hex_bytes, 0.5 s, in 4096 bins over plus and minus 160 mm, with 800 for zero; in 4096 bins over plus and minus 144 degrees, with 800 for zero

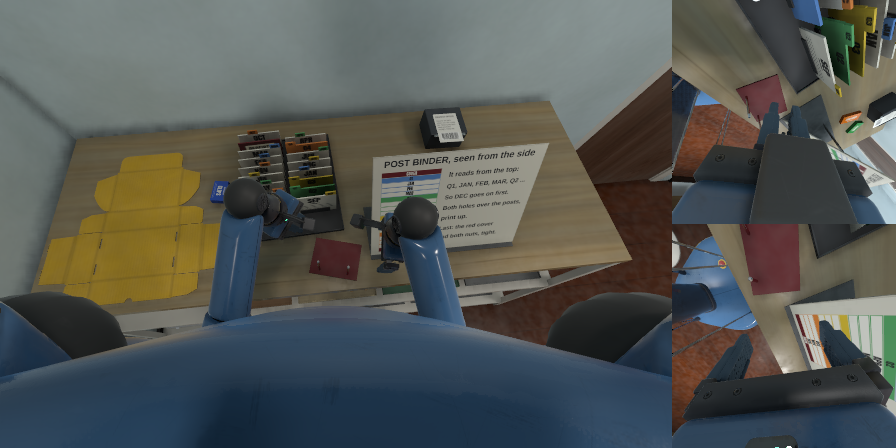R 116 696 246, -9 99 11, 8 -10 99, 94. L -90 685 307, 31 93 20, 51 -35 79, 17. Base. Head 0 66. Camera 845, 0 91 41, 100 0 0

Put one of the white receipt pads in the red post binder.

9917FF87381C8008030009F88D77EF86A810A2FD10800800800800800
